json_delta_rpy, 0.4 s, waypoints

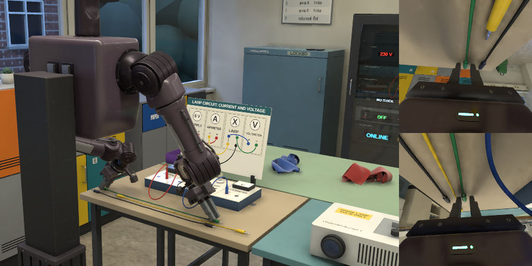R 431 -204 872, 0 -63 -78, 100 -1 0, 19. L 430 332 871, 1 63 -78, -100 1 0, 23. Base. Camera -906 -1023 1546, 81 54 -23, 56 -83 2

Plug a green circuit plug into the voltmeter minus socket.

{"right": {"position": {"x": -0.2, "y": -0.6, "z": -5.3}, "rotation": {"roll": 0.1, "pitch": -0.1, "yaw": 0.1}}, "left": {"position": {"x": 0.0, "y": 2.2, "z": -5.9}, "rotation": {"roll": 0.4, "pitch": 0.6, "yaw": 0.0}}, "base": {"forward": -0.3, "left": 0.4, "turn_left": 0.0}}
